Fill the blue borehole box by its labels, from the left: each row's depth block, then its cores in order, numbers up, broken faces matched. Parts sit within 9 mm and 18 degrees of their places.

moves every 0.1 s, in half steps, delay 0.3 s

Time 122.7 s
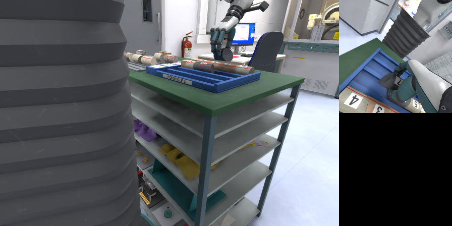C524 R552518438493600494424491435042t515518624i523575625m506575625r490543556l478542550e557441389

R497548497
R496544500
R493536503
R493526503
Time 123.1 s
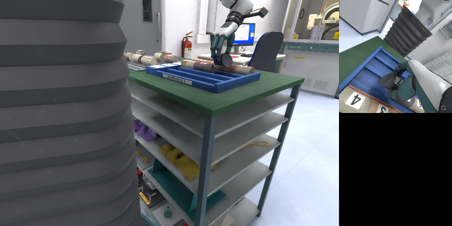C524 R552525438493600494424491436042t515518624i523575625m506575625r490543556l478542550e555450388

R493516503
R494508502
hold
R497498499502502499500
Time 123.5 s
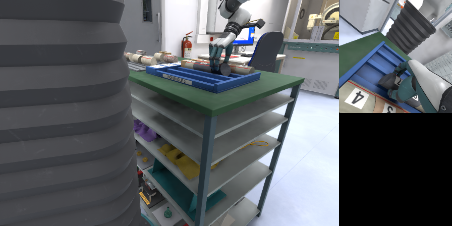C524 R552533438493600494424491436042t515518624i523575625m506575625r490543556l478542550e551461388

hold
hold
hold
R497498499t501519496i499490498m500491497
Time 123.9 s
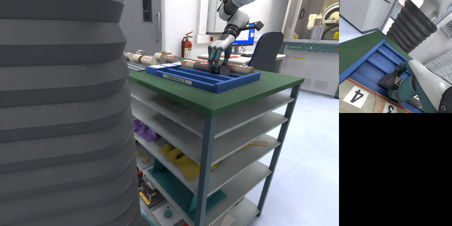C524 R551535439493600494424491436042t515519624i523575625m506575625r490543556l478542550e550463389

Rt500499500i500499500m500499500
Rt500498500i500502500m500502500
Rt500496500i500504500m500503500
Rt500494500i500505500m500505500r500499502l500499501
Rr500496504l501498505
R497490497i500499500m500499500r500499505l500499504
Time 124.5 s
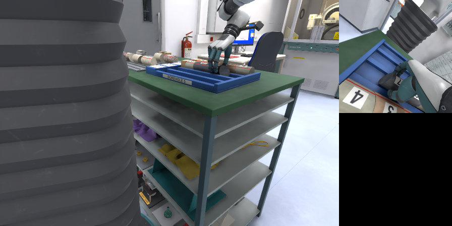C524 R551535439493600495424492436045t515517624i524577626m506577625r490543556l478542550e550463388

R497474497m500498500r500499503l501498504
R492452506499504498500t500499500r500501504l501499504
R479432522501514497500t500502500l501500504
R459430541503528497500r500500503
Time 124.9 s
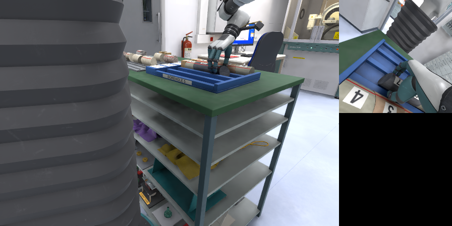C524 R551534439493600495424492436053t515513624i524581626m506581625r490541560l478540554e550463388

R436446564503542497500t500502500r500500502
R421466579503550497500l500500501
R413482587501554497500r500499501
R411488588498556496500r500499501
